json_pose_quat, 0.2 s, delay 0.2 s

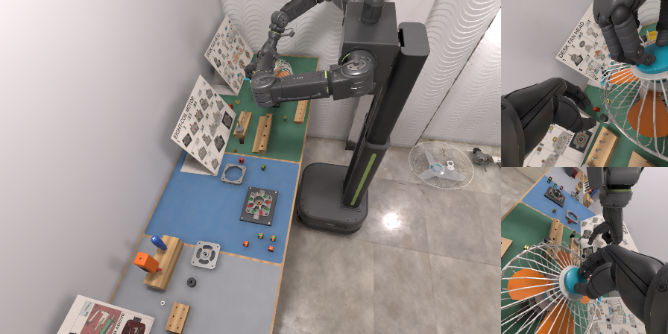R 447 -224 246, 1 0 -100, 43 90 0, 14, tips 12 25 104, 20 51 105, 5 52 105, -8 34 56, -18 33 50. L 510 -111 229, 8 1 -100, -88 46 -7, 22, tips 12 -21 105, 20 -56 106, 6 -56 105, -9 -34 55, -18 -33 50. Base. Camera 174 1001 1127, 21 -53 -82, -97 -23 -9
{"right": {"position": [0.447, -0.224, 0.246], "rotation": [0.005, 0.221, 0.975, -0.001], "gripper": 0.014, "thumb": [0.012, 0.025, 0.104], "index": [0.020, 0.051, 0.105], "middle": [0.005, 0.052, 0.105], "ring": [-0.008, 0.034, 0.056], "little": [-0.018, 0.033, 0.050]}, "left": {"position": [0.510, -0.111, 0.229], "rotation": [0.037, -0.518, 0.854, -0.017], "gripper": 0.022, "thumb": [0.012, -0.021, 0.105], "index": [0.020, -0.056, 0.106], "middle": [0.006, -0.056, 0.105], "ring": [-0.009, -0.034, 0.055], "little": [-0.018, -0.033, 0.050]}, "base": [0.000, 0.000, 0.000]}

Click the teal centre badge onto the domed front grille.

{"right": {"position": [0.447, -0.224, 0.250], "rotation": [-0.001, 0.221, 0.975, -0.002], "gripper": 0.000, "thumb": [0.014, 0.043, 0.098], "index": [0.019, 0.044, 0.103], "middle": [0.005, 0.044, 0.102], "ring": [-0.008, 0.034, 0.052], "little": [-0.017, 0.033, 0.047]}, "left": {"position": [0.512, -0.104, 0.240], "rotation": [0.037, -0.518, 0.854, -0.016], "gripper": 0.037, "thumb": [0.012, -0.012, 0.105], "index": [0.020, -0.067, 0.106], "middle": [0.005, -0.067, 0.105]}}
